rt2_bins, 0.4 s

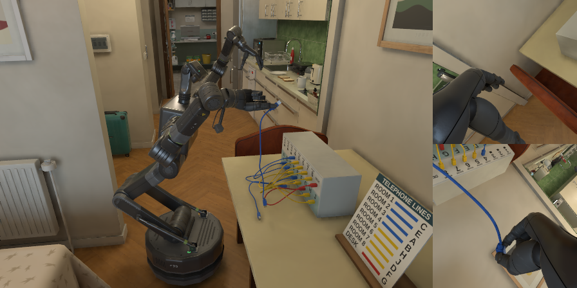R 509 -511 1270, 100 -4 1, 4 93 -36, 0, tips 16 37 124, 16 58 125, 7 45 62, -10 43 56, -22 41 51. L 399 299 1266, 0 0 -100, -100 0 0, 96, tips 15 12 123, 21 -106 124, 4 -106 125, -13 -107 122, -28 -104 102. Base. Camera 472 -1496 1557, -15 90 -40, 99 15 -2

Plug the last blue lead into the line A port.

0 127 130 129 128 128 128 254 128 128 128 128 128 128 128 128 128 128 128 128 128 128 128 127 130 128 128 128 128 0 128 128 128 128 128 128 128 128 128 128 128 128 128 128 128 107 206 128
